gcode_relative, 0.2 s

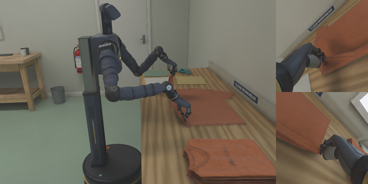R 526 -404 864, 0 0 -100, 100 -1 0, 0, tips 17 50 121, 21 61 127, 3 55 125, -12 50 122, -27 51 109. L 526 108 985, -1 0 -100, -100 1 1, 0, tips 18 -52 120, 24 -59 127, 4 -52 124, -12 -49 122, -28 -51 109. Base. Camera 277 -1660 1490, -2 94 -34, 100 0 -4

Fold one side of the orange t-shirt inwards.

T1 G91 G1 X1.1 Y0.6 Z-0.3 A0.0 B0.0 C0.0 S0.2
T2 G91 G1 X3.5 Y0.3 Z1.5
